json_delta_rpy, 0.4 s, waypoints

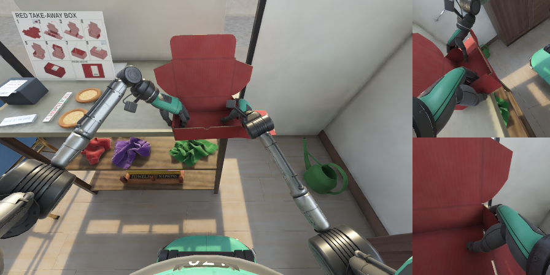R 611 -91 842, 44 47 -76, 87 -42 25, 75, tips 25 6 125, 20 99 125, 4 94 125, -12 90 122, -28 91 108. L 533 120 849, -1 1 -100, -7 100 1, 15, tips 16 -40 125, 21 -70 124, 4 -71 124, -12 -71 121, -28 -72 109. Base. Head 0 45. Camera 133 1 1286, 62 0 -79, 0 -100 0

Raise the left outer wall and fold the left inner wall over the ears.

{"right": {"position": {"x": -0.3, "y": 0.9, "z": -12.1}, "rotation": {"roll": -0.9, "pitch": -0.1, "yaw": 0.1}, "grip": 0.85, "thumb": {"thumb_x": -9.8, "thumb_y": -8.0, "thumb_z": -0.9}, "index": {"index_x": 0.5, "index_y": -4.1, "index_z": 0.9}, "middle": {"middle_x": 0.0, "middle_y": -0.4, "middle_z": 0.0}, "ring": {"ring_x": 0.0, "ring_y": 0.3, "ring_z": 0.0}, "little": {"little_x": 0.0, "little_y": 0.8, "little_z": 0.1}}, "left": {"position": {"x": 7.9, "y": -0.4, "z": 58.0}, "rotation": {"roll": -3.5, "pitch": 0.0, "yaw": 0.1}, "grip": 0.37, "thumb": {"thumb_x": -0.7, "thumb_y": 16.1, "thumb_z": -1.9}, "index": {"index_x": 0.0, "index_y": -7.0, "index_z": 0.0}, "middle": {"middle_x": 0.0, "middle_y": -6.0, "middle_z": 0.0}, "ring": {"ring_x": 0.0, "ring_y": -4.0, "ring_z": -0.2}, "little": {"little_x": 0.2, "little_y": -3.9, "little_z": 0.0}}, "base": {"forward": 0.0, "left": -0.1, "turn_left": 0.0}}
